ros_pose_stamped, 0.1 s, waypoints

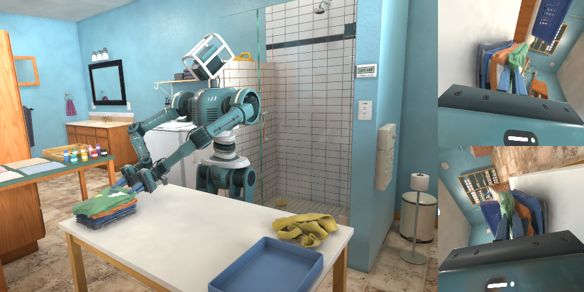R 549 -212 931, 94 2 -34, -34 0 -94, 7. L 546 -86 927, 94 1 -34, 34 -1 94, 7. Base. Camera 1268 1033 1382, -76 -62 -20, -63 78 -5
right_pose: {position: {x: 0.5492, y: -0.2117, z: 0.9311}, orientation: {x: -0.582, y: 0.576, z: -0.402, w: 0.411}}
right_gripper: {position: 0.0070}
left_pose: {position: {x: 0.5456, y: -0.0863, z: 0.9272}, orientation: {x: 0.578, y: 0.580, z: 0.410, w: 0.400}}
left_gripper: {position: 0.0072}
base: {forward: 0.0000, left: 0.0000, turn_left: 0.000}

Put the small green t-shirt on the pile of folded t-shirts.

right_pose: {position: {x: 0.5479, y: -0.2119, z: 0.9295}, orientation: {x: -0.583, y: 0.578, z: -0.398, w: 0.410}}
right_gripper: {position: 0.0053}
left_pose: {position: {x: 0.5442, y: -0.0865, z: 0.9268}, orientation: {x: 0.579, y: 0.580, z: 0.411, w: 0.399}}
left_gripper: {position: 0.0049}
